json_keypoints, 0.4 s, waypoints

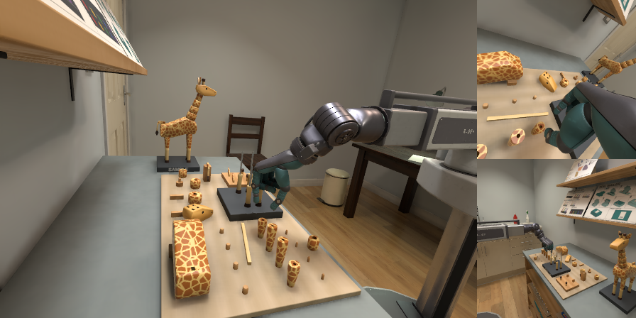R 681 222 103, 4 7 -100, 87 -49 0, 13, tips 15 25 122, 15 70 123, 6 36 87, -9 31 78, -19 32 70. Camera 732 745 354, 4 -96 -28, -99 -7 10
{"arm": {"points": [675.5, 213.0, 222.5, 666.3, 230.0, 102.9, 695.3, 213.7, 103.0], "thumb": [15.0, 24.7, 121.9], "index": [15.3, 69.8, 122.6], "middle": [6.2, 36.3, 86.8], "ring": [-8.6, 31.1, 78.2], "little": [-18.5, 31.9, 70.4]}}

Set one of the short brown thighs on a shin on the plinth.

{"arm": {"points": [675.5, 219.6, 173.0, 666.2, 238.0, 53.6, 695.5, 221.5, 53.5], "thumb": [15.6, 25.2, 121.8], "index": [15.3, 70.1, 122.6], "middle": [6.4, 35.8, 86.9], "ring": [-8.6, 31.0, 77.9], "little": [-18.2, 31.9, 70.9]}}
